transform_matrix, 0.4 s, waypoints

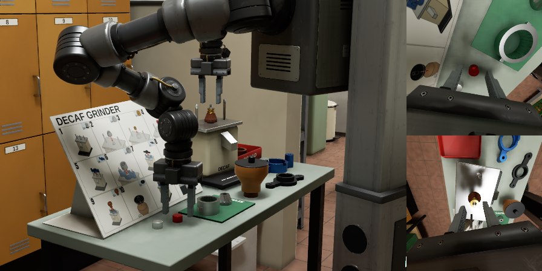R 523 -43 241, 0 0 -100, -85 -52 0, 38. L 281 265 28, 0 1 -100, -85 -53 0, 53. Base. Camera -814 1095 510, 75 -62 -21, -64 -77 0
right matrix: 0.524 -0.852 -0.004 0.523 -0.852 -0.524 0.001 -0.043 -0.003 0.003 -1.000 0.241; gripper: 0.038
left matrix: 0.527 -0.850 0.000 0.281 -0.850 -0.527 0.006 0.265 -0.005 -0.003 -1.000 0.028; gripper: 0.053
base: 0.000 0.000 0.000

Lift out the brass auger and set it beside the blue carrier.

right matrix: 0.524 -0.851 -0.003 0.523 -0.851 -0.524 0.006 -0.043 -0.007 -0.001 -1.000 0.215; gripper: 0.017
left matrix: 0.442 -0.897 -0.002 0.289 -0.897 -0.442 0.000 0.205 -0.001 0.002 -1.000 0.068; gripper: 0.055
